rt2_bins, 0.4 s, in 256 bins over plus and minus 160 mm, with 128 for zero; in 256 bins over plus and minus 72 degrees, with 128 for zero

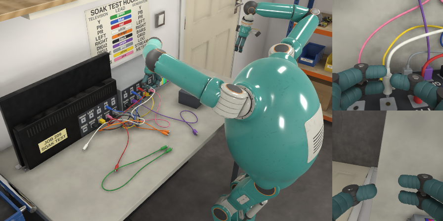R 345 -400 1051, 10 2 -99, -25 97 -1, 26, tips 0 -22 130, 12 21 131, -12 21 130. L 583 72 933, 2 14 -99, 6 99 14, 4, tips 0 11 129, 12 -9 130, -12 -11 130. Base. Camera -368 1118 1785, 51 -64 -57, -78 -63 1

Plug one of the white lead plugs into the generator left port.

0 128 128 128 128 128 128 202 128 128 128 128 128 128 128 128 128 139 128 127 127 127 127 255 128 128 128 128 128 128 128 128 128 128 128 128
